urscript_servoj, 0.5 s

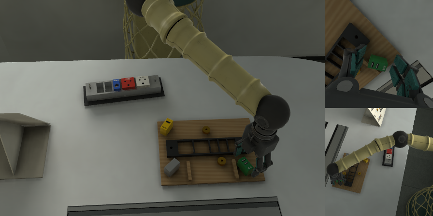R joints 101 8 59 43 119 79 -76, 1016 -67 51, 0 0 -100, 97 25 0, 69. Torso joints 780. Base. Camera 1429 -487 969, -58 20 -79, 29 96 2
servoj([1.7615, 0.1441, 1.0255, 0.7483, 2.0813, 1.3745, -1.3199])
rq_move(98)
set_torso([0.780])
set_base([0.000, 0.000, 0.0000])

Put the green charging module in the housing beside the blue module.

servoj([1.7617, 0.1437, 1.0258, 0.7463, 2.0816, 1.3757, -1.3211])
rq_move(174)
set_base([0.000, 0.000, -0.0003])
